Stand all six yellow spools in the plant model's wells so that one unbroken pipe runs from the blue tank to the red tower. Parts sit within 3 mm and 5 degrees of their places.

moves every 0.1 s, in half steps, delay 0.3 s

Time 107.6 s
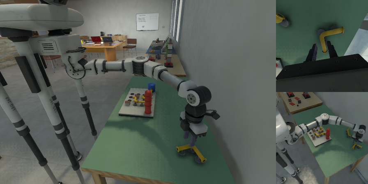C528 R551619347500600500523500403034e502551423

hold
R500518500
R500534498
R502542498
R502538498
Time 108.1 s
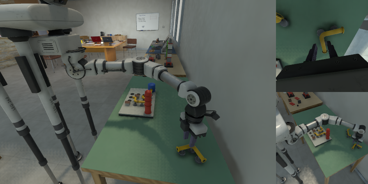C528 R551620347500600500523500403034e502551423

R500528500
R500518500
hold
hold
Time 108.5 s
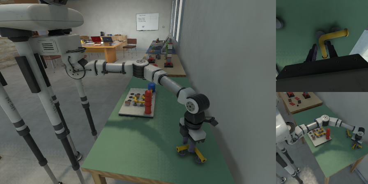C528 R551627347500600500523500403034e502555422

hold
R500500500502500500466
hold
R500500500500500500500
hold
